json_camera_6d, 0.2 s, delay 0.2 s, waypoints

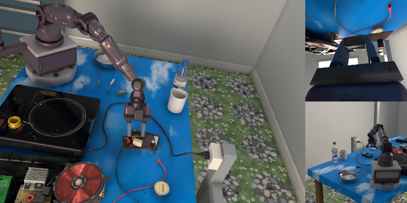R -64 118 1079, -6 99 11, 98 4 21, 40. Camera 1644, 17 -74 -65
{"arm": {"position": [-0.064, 0.118, 1.079], "rotation": [-0.207, -0.122, 0.971, 0.976, 0.040, 0.213], "gripper": 0.040}}

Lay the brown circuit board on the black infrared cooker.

{"arm": {"position": [-0.110, 0.100, 1.087], "rotation": [-0.099, -0.113, 0.989, 0.985, 0.128, 0.113], "gripper": 0.033}}
